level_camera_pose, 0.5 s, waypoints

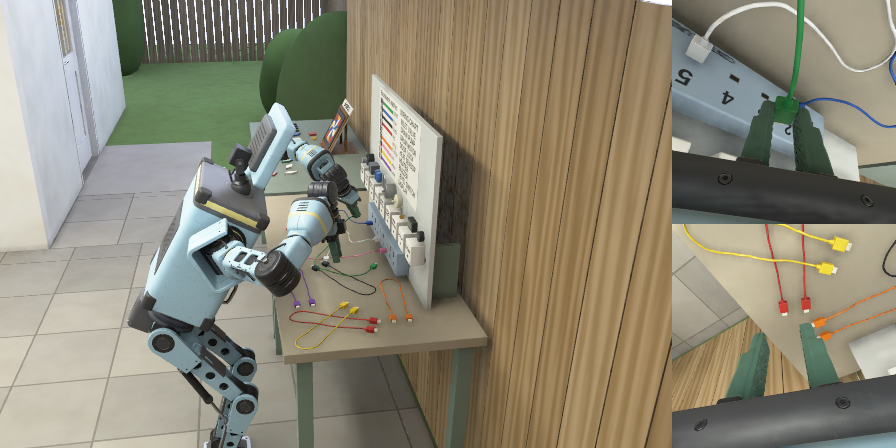R 5 908 1799, 21 98 -3, 16 -1 99, 30. L 79 1026 2412, 39 86 32, -63 0 77, 19. Base. Camera 1160, 0 41 91, 100 0 0
R501727700521598497516499599030 L520756853539586532437500577019 B500500500

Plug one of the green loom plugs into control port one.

L520763881549586514473500596000
